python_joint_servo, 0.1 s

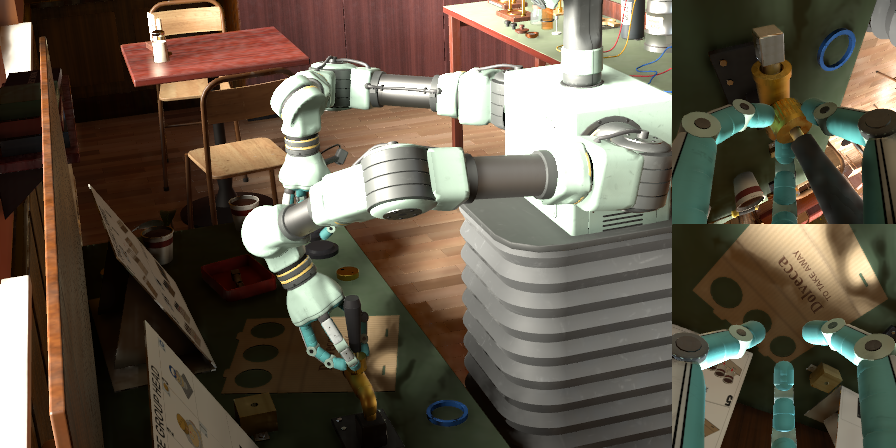R joints 92 41 -81 112 -127 123 118, 456 -186 230, 0 0 -100, -2 100 0, 36, tips 0 -26 146, 22 13 147, -22 13 146. L joints 100 6 -126 75 -90 106 -131, 461 97 121, -41 28 -87, -85 -47 25, 25, tips 0 24 146, 14 -9 143, -19 -10 145. Torso joints 385. Base. Camera 787 1545 952, -20 -91 -37, -97 24 -7
right.servo_j([1.603, 0.718, -1.415, 1.952, -2.225, 2.142, 2.055])
right.gripper.move(0.036)
right.move_thumb(0.000, -0.026, 0.146)
right.move_index(0.022, 0.013, 0.147)
right.move_middle(-0.022, 0.013, 0.146)
left.servo_j([1.750, 0.108, -2.196, 1.307, -1.570, 1.842, -2.293])
left.gripper.move(0.025)
left.move_thumb(0.000, 0.024, 0.146)
left.move_index(0.014, -0.009, 0.143)
left.move_middle(-0.019, -0.010, 0.145)
torso.move(0.385)
base.move(0.000, 0.000, 0.000)

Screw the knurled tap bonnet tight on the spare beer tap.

right.servo_j([1.602, 0.718, -1.415, 1.953, -2.225, 2.141, 2.056])
right.move_middle(-0.023, 0.013, 0.146)
left.servo_j([1.793, 0.035, -2.234, 1.391, -1.651, 1.819, -2.490])
left.gripper.move(0.010)
left.move_thumb(-0.001, 0.003, 0.136)
left.move_index(0.002, 0.003, 0.135)
left.move_middle(0.003, 0.007, 0.130)
